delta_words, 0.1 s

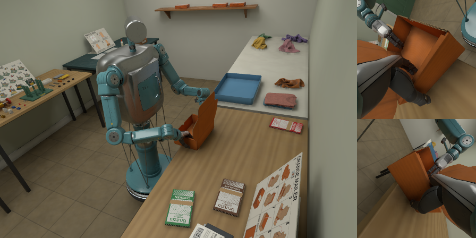R -18 908 1066, 37 92 -11, 47 -9 88, 4, tips 16 40 121, 20 58 122, 4 59 123. L 109 900 1251, 39 92 -5, 49 -16 86, 75, tips 15 0 124, 20 -89 125, 4 -91 125. Base. Camera 1686, -5 55 83, 100 9 0

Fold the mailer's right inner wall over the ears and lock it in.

R up 3 near 1 tipaway 2 ccw 1 tipright 2 close 3t502522490i500487495m500494497 L right 1 down 9 away 2 tipaway 1 tipright 1 open 1t500499500i501496500m500500500
